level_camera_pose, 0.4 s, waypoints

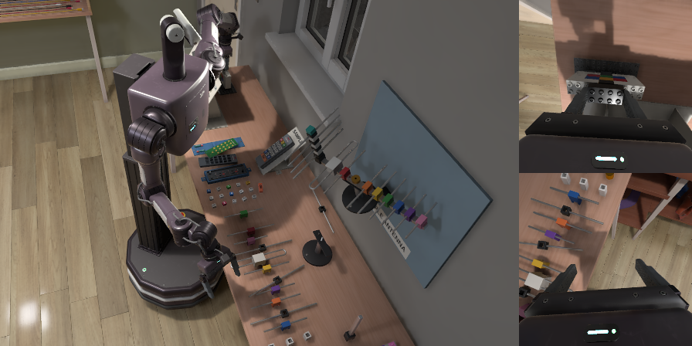R -1 1339 732, 35 88 -34, -70 0 -71, 110. L -73 1317 2023, 0 100 0, 37 0 -93, 62. Base. Camera 1448, 6 73 68, 100 -9 0
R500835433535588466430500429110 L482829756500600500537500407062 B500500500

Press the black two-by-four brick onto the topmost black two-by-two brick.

R500835433534588467430500428110 L482831756500600500538500408052 B500501500
